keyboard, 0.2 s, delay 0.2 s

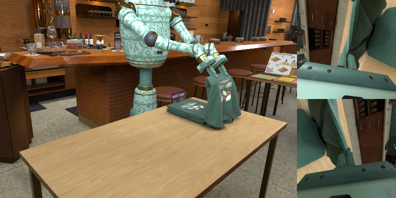R 414 291 1417, 53 71 -46, 49 -71 -51, 6. L 506 294 1512, 43 72 -55, -49 69 52, 5. Base. Camera 597, 1 30 95, 100 -3 0

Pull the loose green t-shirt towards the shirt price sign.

R> a9 f14 w10 i1 j1 x1 L> a9 f14 w9 i1 j1 x3
